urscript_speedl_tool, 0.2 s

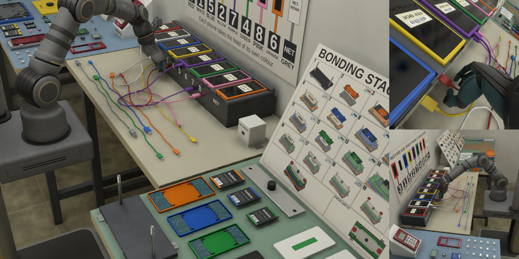R -115 771 1631, 6 92 39, 50 32 -81, 12, tips 15 22 90, 14 58 92, 6 36 62. Base. Camera 802, 1 54 84, 100 -2 0

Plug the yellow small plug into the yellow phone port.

speedl(in_tool([-0.003, -0.002, -0.003, 0.00, 0.00, 0.00]), a=5)
rq_move(221)
set_thumb([0.000, 0.000, 0.000])
set_index([0.000, 0.000, 0.000])
set_middle([0.000, 0.000, 0.000])
set_base([0.000, 0.000, 0.00])
